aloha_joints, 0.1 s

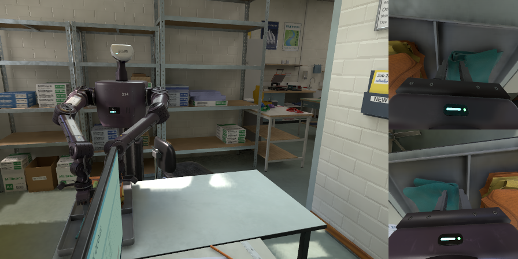R joints 80 1 -114 41 -60 11 34, 620 -50 45, 7 8 -99, -98 -19 -9, 28. L joints 83 6 -116 53 -57 8 62, 603 47 45, 10 -9 -99, 98 19 8, 28. Torso joints 742. Base. Camera 1583 332 662, -97 7 -24, 7 100 2
[1.445, 0.107, -2.016, 0.927, -0.988, 0.135, 1.090, 0.26, 1.405, 0.024, -1.986, 0.712, -1.049, 0.200, 0.595, 0.25, 0.742, 0.000, 0.000, 0.000]

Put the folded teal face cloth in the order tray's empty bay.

[1.460, 0.127, -2.004, 0.966, -0.997, 0.122, 1.101, 0.26, 1.422, 0.040, -1.974, 0.745, -1.063, 0.191, 0.603, 0.25, 0.742, 0.000, 0.000, 0.000]
